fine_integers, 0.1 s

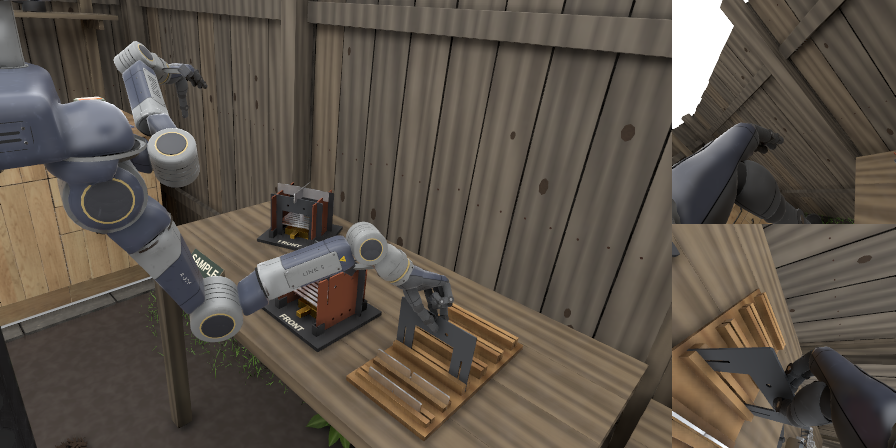R 585 -484 131, 0 -58 -81, 100 0 0, 0, tips 15 41 124, 24 55 125, 7 54 125, -10 40 63, -21 39 57. L 521 337 449, 47 27 -84, -73 -42 -54, 96, tips 15 12 123, 21 -106 124, 4 -106 125, -13 -107 122, -28 -104 102. Base. Camera -112 -864 695, 65 63 -42, 72 -69 6
58523,-48447,13105,18645,18637,-6008,0,1491,4144,12426,2408,5450,12519,682,5437,12478,-979,3996,6334,-2093,3879,5723,52051,33714,44940,-22730,13067,-3915,9600,1502,1198,12309,2111,-10566,12423,396,-10620,12530,-1255,-10690,12154,-2814,-10437,10222,0,0,0

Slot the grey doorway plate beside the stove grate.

58518,-48429,13143,18642,18642,-6018,4,1719,5991,11653,2230,4638,12192,559,4630,12097,-979,3997,6037,-1999,3877,5518,52045,33746,44937,-22729,13066,-3915,9600,1501,1195,12310,2112,-10563,12425,396,-10616,12531,-1257,-10691,12153,-2815,-10435,10223,-2,-2,3
